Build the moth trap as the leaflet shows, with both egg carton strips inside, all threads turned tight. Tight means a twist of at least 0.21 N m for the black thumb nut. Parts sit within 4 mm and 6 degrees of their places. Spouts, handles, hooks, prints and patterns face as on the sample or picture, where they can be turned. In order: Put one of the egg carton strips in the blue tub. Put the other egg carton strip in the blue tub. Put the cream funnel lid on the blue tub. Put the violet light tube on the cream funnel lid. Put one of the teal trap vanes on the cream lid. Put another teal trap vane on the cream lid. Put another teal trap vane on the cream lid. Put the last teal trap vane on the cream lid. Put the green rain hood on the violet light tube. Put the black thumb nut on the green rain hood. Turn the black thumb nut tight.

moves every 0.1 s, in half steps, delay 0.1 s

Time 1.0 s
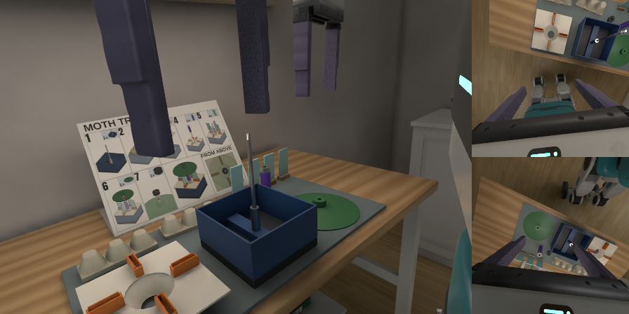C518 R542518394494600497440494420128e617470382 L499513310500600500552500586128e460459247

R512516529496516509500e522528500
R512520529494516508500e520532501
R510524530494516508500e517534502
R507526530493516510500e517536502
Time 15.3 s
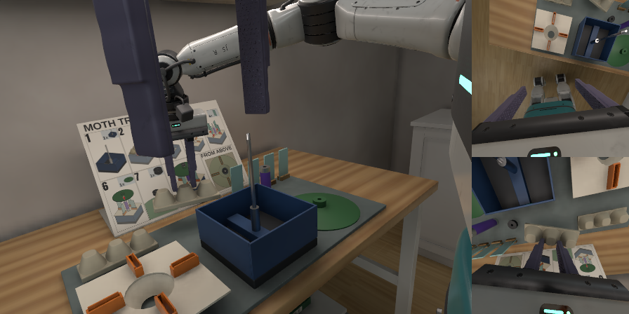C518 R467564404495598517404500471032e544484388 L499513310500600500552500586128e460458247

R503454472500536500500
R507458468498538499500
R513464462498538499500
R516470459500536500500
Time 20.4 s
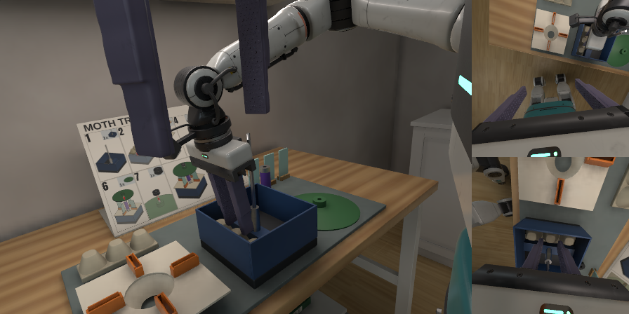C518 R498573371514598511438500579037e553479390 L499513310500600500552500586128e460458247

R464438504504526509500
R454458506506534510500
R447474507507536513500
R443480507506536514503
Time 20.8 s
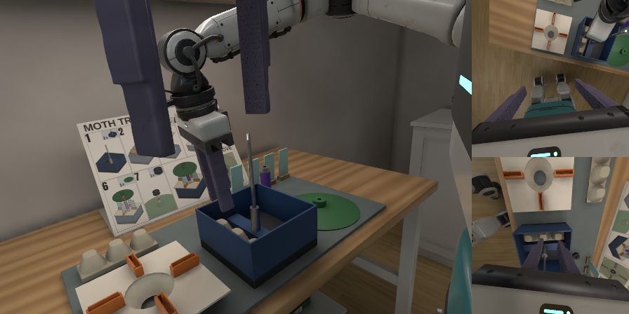C518 R491561371510599512453494588037e552474388 L499513310500600500552500586128e460458247

R443486507506536514500e470488480
R443490507504536513500
R440492508504536513500
R440496508504536513500
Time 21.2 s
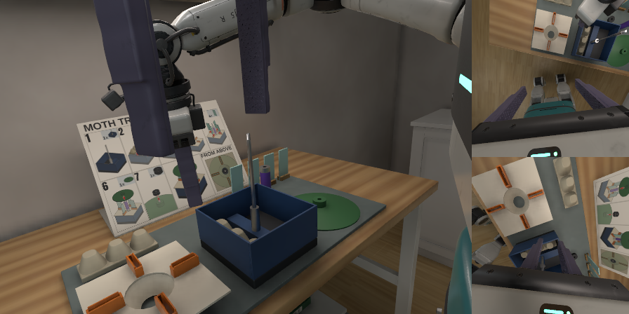C518 R477558373503599515484486598040e546472384 L499513310500600500552500586128e460458247

R440498508504536515500
R443500507504536515500
R442502509504534515500
R440504508504534515500
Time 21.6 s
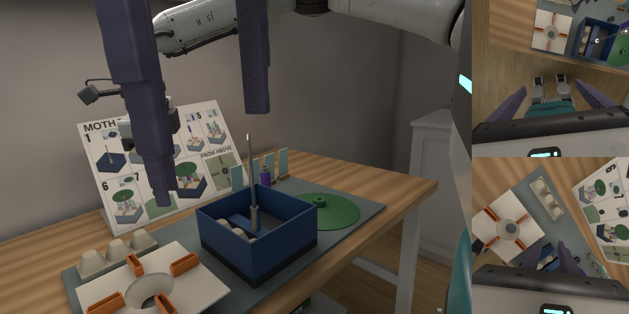C518 R466557375499599517509484598040e538473379 L499514310500600500552500586128e460458247

R441506506501536516500
R441508506501536516500
R443510507501534516500
R442512509501534516500
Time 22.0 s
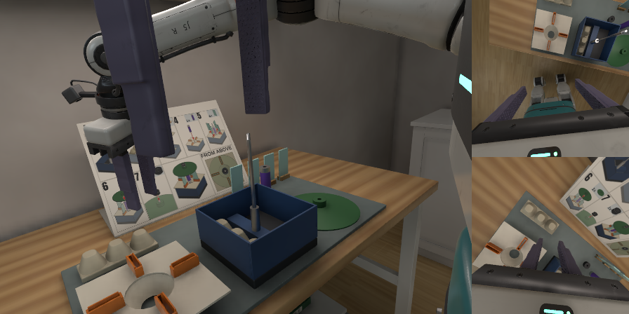C518 R451559376492598519540486590040e530476375 L499513310500600500552500586128e460458247

R445516508498536517500
R445520506498536517500
R447528507498534517500
R448536505498532517500
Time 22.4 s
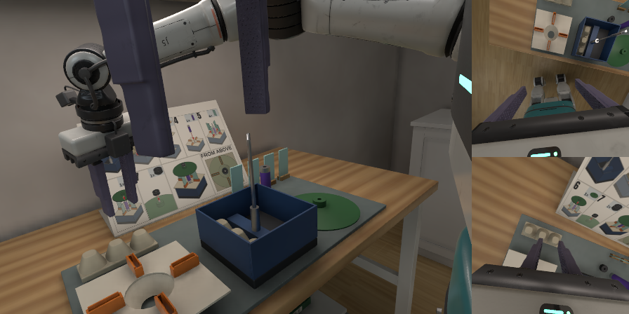C518 R439563378486597521564493576040e523481369 L499513310500600500552500586128e460458247

R462548505498524513500
R476556504498516508500
R487542503500508504500
R496518500
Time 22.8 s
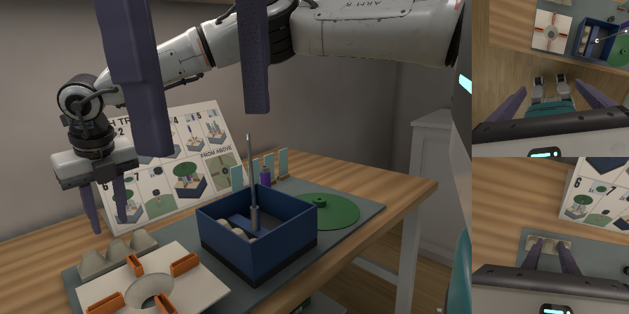C518 R432573379482596522576499564040e517490365 L499514310500600500552500586128e460458247

R500504500
hold
hold
hold
R500508500
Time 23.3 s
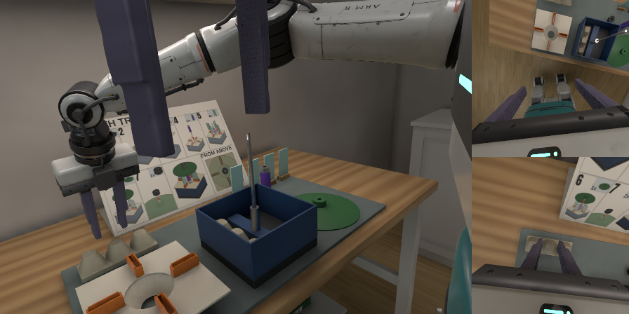C518 R432575379482596523577499564040e517491365 L499513310500600500552500586128e460458247

R503516499
R504526497500502500500
R503530499e497508496
R501528498
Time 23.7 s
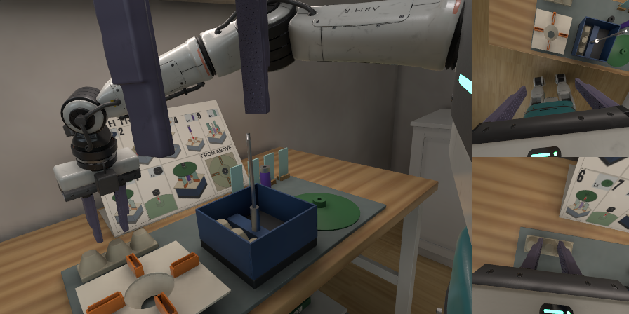C518 R432578379482596523577499564040e517492365 L499513310500600500552500586128e460458247

R500518500
R500510500
hold
hold
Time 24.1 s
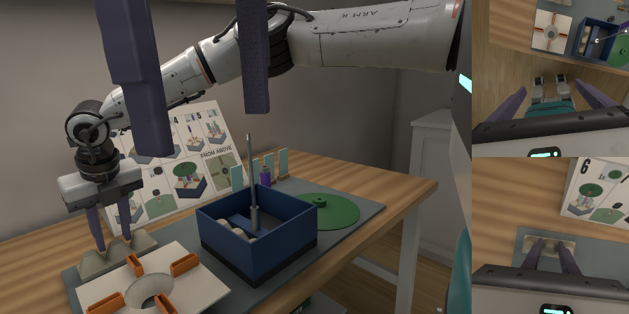C518 R432582379482596523577499564040e516494364 L499513310500600500552500586128e460458247

R500500500500500500497
hold
hold
hold
R500500500500500500497
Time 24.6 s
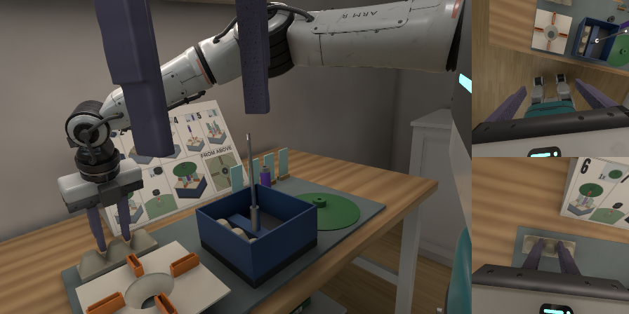C518 R432582379482596523577500564037e516494364 L499514310500600500552500586128e460458247

hold
R500500500500500500497
hold
hold
R500500500500500500497
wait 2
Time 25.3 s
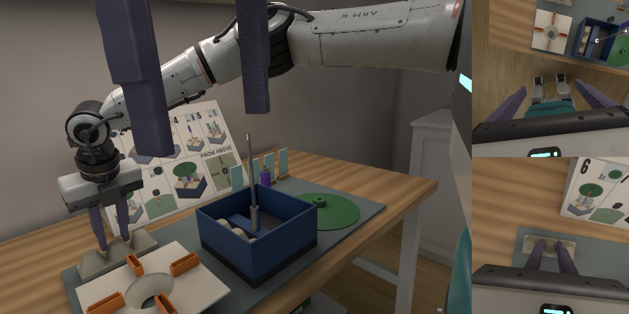C518 R432582379482596523577500564032e516494364 L499513310500600500552500586128e460458247

R500486500
R504468502
R520450519500494500500
R538440535500484500497
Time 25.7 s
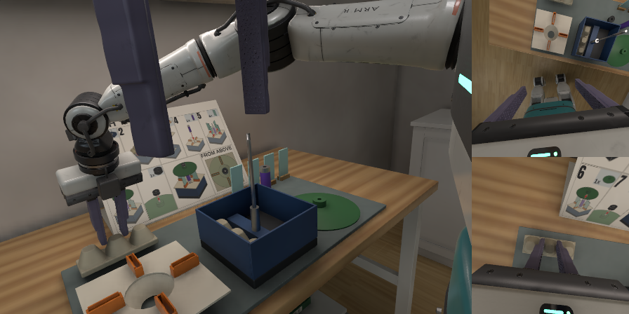C518 R433578379482596523577499564031e517492365 L499514310500600500552500586128e460458247

R551444546500474500500
R555454546500466500500
R558462545498462499500
R559464543498462499500
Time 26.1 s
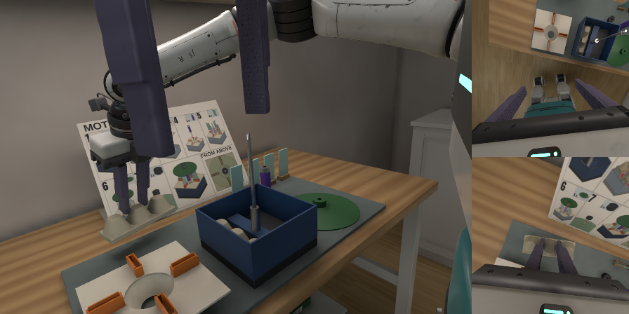C518 R444566389477595519561499579029e530482377 L499514310500600500552500586128e460458247

R562468542498462499497
R563468540500462500500
R552476531501470498497
R527490513501484498500
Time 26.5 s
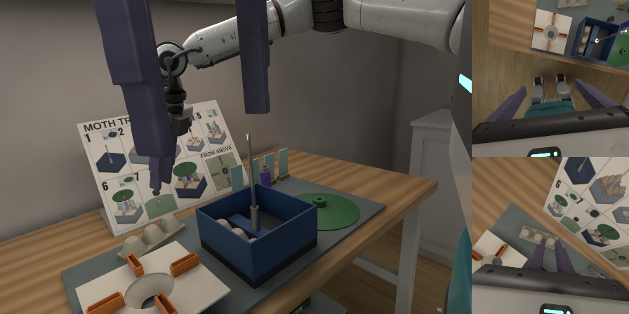C518 R458559398472595511537500593022e548479388 L499514310500600500552500586128e460458247

R505498503498496499497
hold
R500502500500502500497
hold
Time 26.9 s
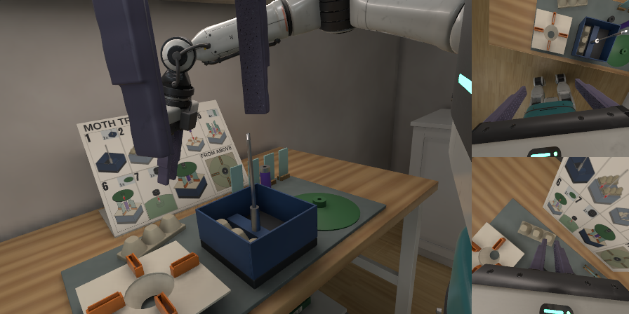C518 R459558399472596510533500594016e552480390 L499514310500600500552500586128e460458247

R498500499500500500497
hold
R500500500500500500497
hold
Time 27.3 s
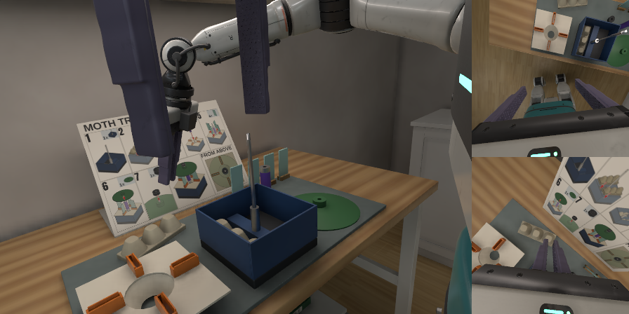C518 R459558398472596510533500594013e552480390 L499513310500600500552500586128e460458247

R500500500500500500497
hold
R496502498500500500535
R490506493500502500500
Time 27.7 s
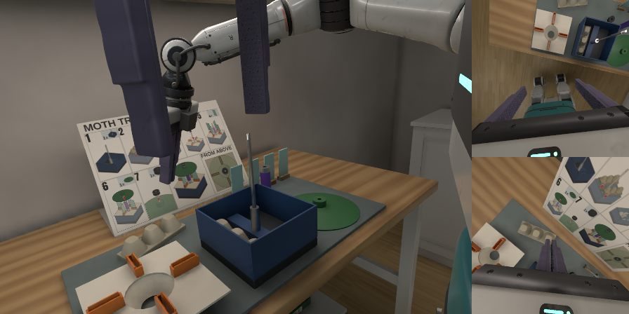C518 R459558398472596510533500594004e552480390 L499513310500600500552500586128e460458247

R480512486500508500500
R467522477500516500500
R458532472500524500500
R453542469500528500500
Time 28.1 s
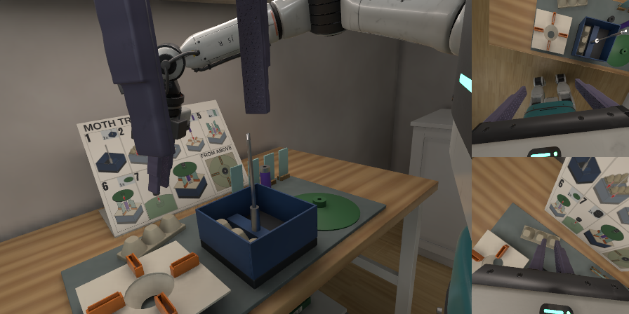C518 R454562394473596512541500591032e547480388 L499513310500600500552500586128e460458247

R458548472500526500500
R473548482500518500500
R488538492502510501500
R498522499
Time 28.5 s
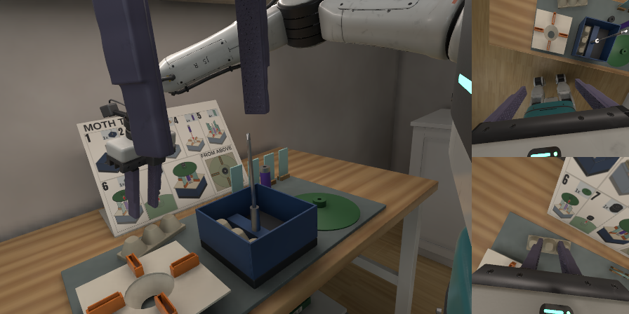C518 R446572390476596516556500583039e535485382 L499514310500600500552500586128e460458247

R500508500500500500500
hold
hold
R500510500
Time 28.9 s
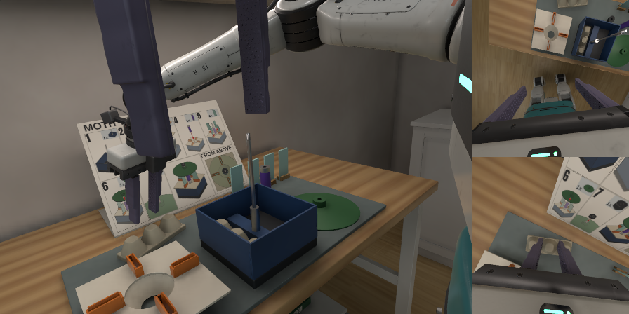C518 R446574390476596517556500583039e534486381 L499513310500600500552500586128e460458247

R502520501
R501528503
R499532502
R500528500
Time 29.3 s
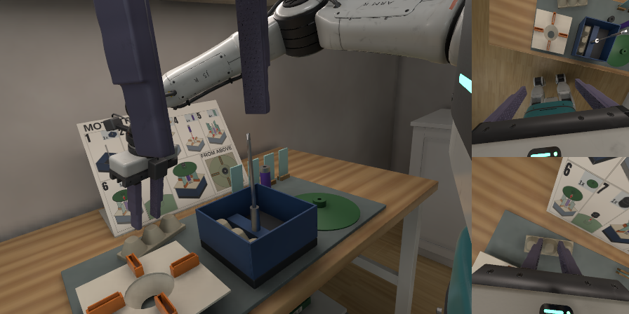C518 R446578390476596517556500583039e533488381 L499514310500600500552500586128e460458247

R501520498
R500510500
hold
hold
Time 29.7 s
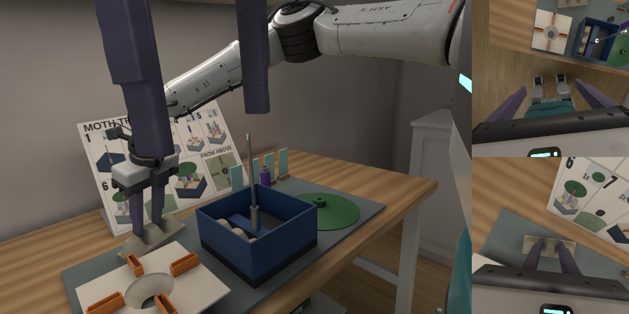C518 R446582390476596517556500583039e532490381 L499513310500600500552500586128e460458247

R500500500500498500497
hold
hold
R500500500499502502497
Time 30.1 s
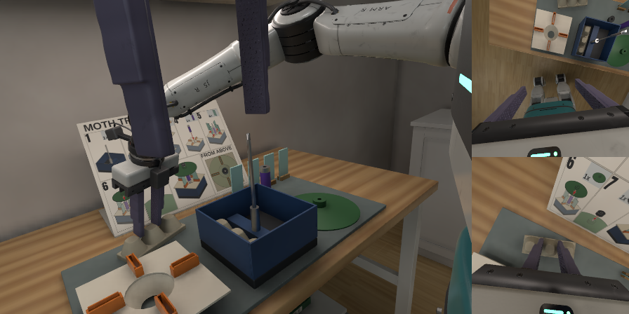C518 R446582390476596517556500583036e533490381 L499513310500600500552500586128e460458247

hold
R500500500500500500497
hold
hold
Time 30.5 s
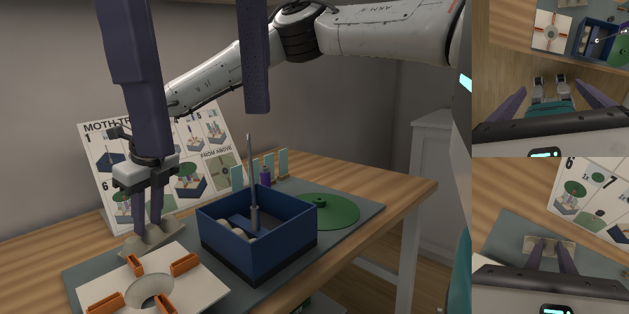C518 R446582390476596516556500583033e533490381 L499513310500600500552500586128e460458247

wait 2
R500486500
R502466501500498500500
R509438504500492500500
R520420510500486500500e536454513
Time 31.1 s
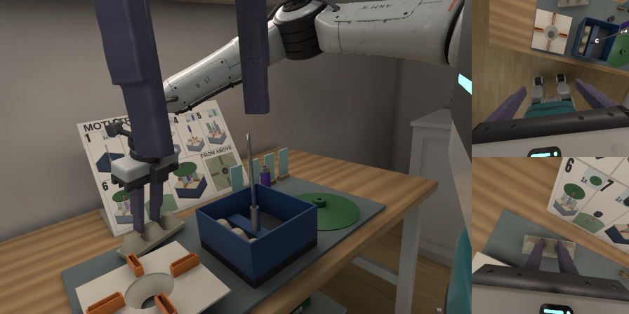C518 R446579390475596516556500583033e534489382 L499514310500600500552500586128e460458247

R533418519500476500500
R546426523500466500500
R558438527500462500500
R568448530500462500500
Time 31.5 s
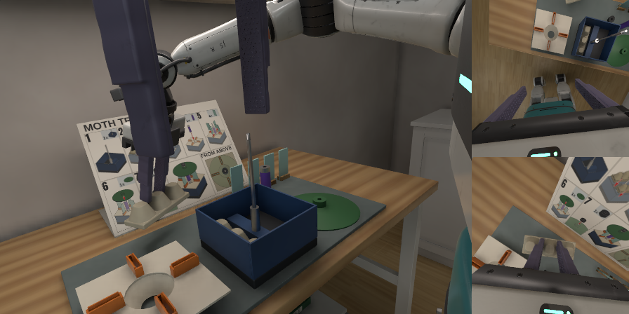C518 R453562393473595512540500592033e545480387 L499514310500600500552500586128e460458247

R572458530499462497500
R575464529499462497500
R579470526500462500500
R585476523500460500500
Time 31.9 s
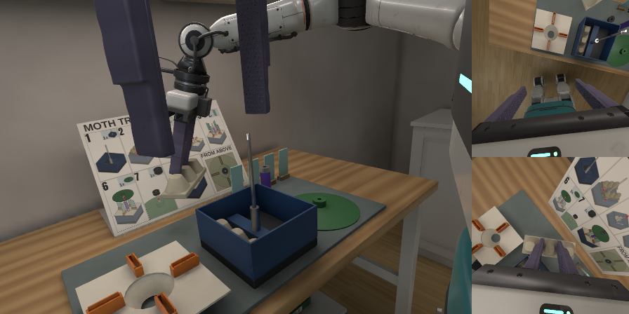C518 R467553399471595505516500599033e563479393 L499513310500600500552500586128e460458247

R589480520499460497500
R589486514499462497500
R589494505500462500500
R590500494500462500500
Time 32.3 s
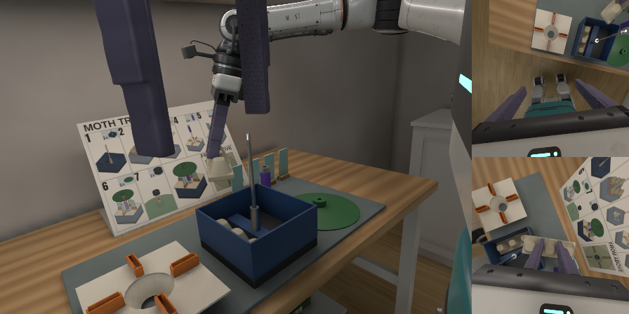C518 R488547404470595495483500599033e582483396 L499514310500600500552500586128e460458247

R589506480501462498500e572524494
R581514463499462497500e567526491
R565522441499462497500e551528492
R548528428499464497500e535520493
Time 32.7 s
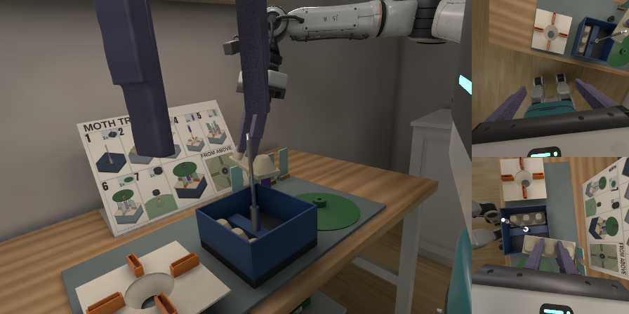C518 R507549400472595487456499590033e599490395 L499513310500600500552500586128e460458247

R525530428498472499500
R508528439498484499500
R502520461
R498510481500498500500
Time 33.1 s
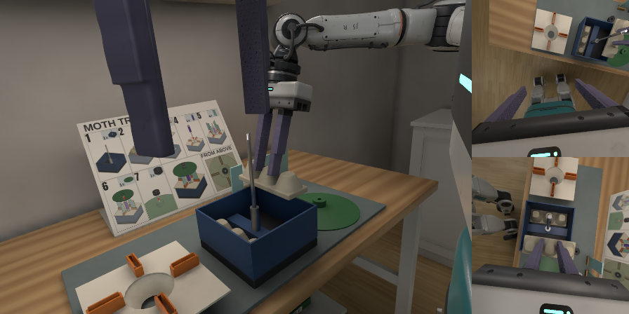C518 R513555385476595482438499579033e604493394 L499513310500600500552500586128e460458247

R499506493
hold
hold
hold
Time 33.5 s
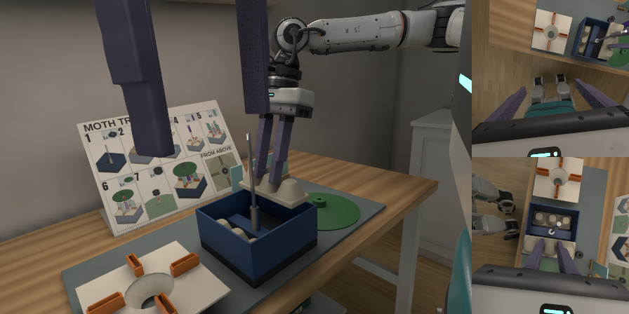C518 R513556382476595482438499578033e604494394 L499513310500600500552500586128e460458247

R499514502
R499532502499498497500
R500552500
R500566500500500500500
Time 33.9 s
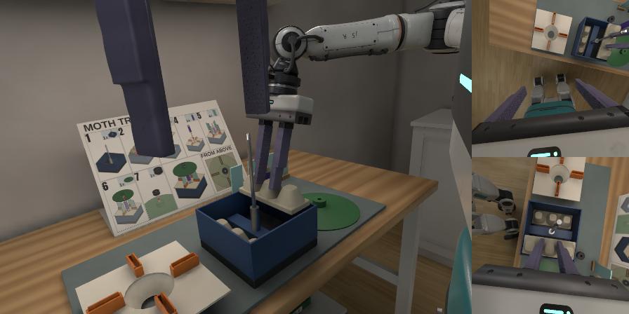C518 R513560382477596481437500578033e604494395 L499513310500600500552500586128e460458247

R500566500
R500558500
R500544500
R500528500
